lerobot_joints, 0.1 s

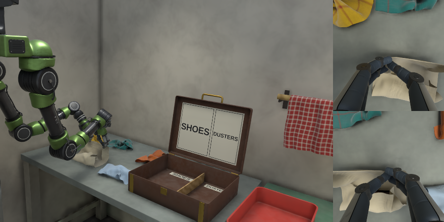R joints -11 14 98 36 -87 101, 601 -62 877, 30 0 -95, 0 -100 0, 0, tips 0 -4 146, 12 1 146, -12 6 147. L joints -8 14 98 37 -89 99, 604 88 877, 30 0 -95, 0 -100 0, 0, tips 0 6 145, 12 -1 145, -12 -7 146. Torso joints 608. Base. Camera -603 -1374 1532, 80 56 -23, 58 -81 5
{"right_j1.pos": -11.2, "right_j2.pos": 14.4, "right_j3.pos": 98.0, "right_j4.pos": 35.7, "right_j5.pos": -87.3, "right_j6.pos": 101.4, "right_grip.pos": 0, "right_thumb_x.pos": 0.0, "right_thumb_y.pos": -4.3, "right_thumb_z.pos": 146.1, "right_index_x.pos": 11.5, "right_index_y.pos": 0.9, "right_index_z.pos": 146.2, "right_middle_x.pos": -11.5, "right_middle_y.pos": 5.6, "right_middle_z.pos": 147.0, "left_j1.pos": -7.8, "left_j2.pos": 14.2, "left_j3.pos": 98.2, "left_j4.pos": 37.4, "left_j5.pos": -89.3, "left_j6.pos": 98.9, "left_grip.pos": 0, "left_thumb_x.pos": 0.0, "left_thumb_y.pos": 5.6, "left_thumb_z.pos": 144.9, "left_index_x.pos": 11.5, "left_index_y.pos": -0.9, "left_index_z.pos": 145.1, "left_middle_x.pos": -11.5, "left_middle_y.pos": -6.7, "left_middle_z.pos": 146.3, "t1.pos": 608.3, "forward.pos": 0.0, "left.pos": 0.0, "turn_left.pos": 0.0}

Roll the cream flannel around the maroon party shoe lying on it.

{"right_j1.pos": -12.2, "right_j2.pos": 8.7, "right_j3.pos": 106.3, "right_j4.pos": 34.4, "right_j5.pos": -85.0, "right_j6.pos": 100.4, "right_grip.pos": 0, "right_thumb_x.pos": 0.0, "right_thumb_y.pos": 10.1, "right_thumb_z.pos": 138.9, "right_index_x.pos": 11.5, "right_index_y.pos": -8.4, "right_index_z.pos": 141.5, "right_middle_x.pos": -11.5, "right_middle_y.pos": -4.9, "right_middle_z.pos": 142.3, "left_j1.pos": -8.9, "left_j2.pos": 8.3, "left_j3.pos": 106.9, "left_j4.pos": 35.8, "left_j5.pos": -87.0, "left_j6.pos": 97.8, "left_grip.pos": 0, "left_thumb_x.pos": 0.0, "left_thumb_y.pos": -6.6, "left_thumb_z.pos": 139.0, "left_index_x.pos": 11.5, "left_index_y.pos": 5.3, "left_index_z.pos": 142.4, "left_middle_x.pos": -11.5, "left_middle_y.pos": 2.7, "left_middle_z.pos": 142.5, "t1.pos": 608.3, "forward.pos": 0.1, "left.pos": 0.0, "turn_left.pos": 0.0}
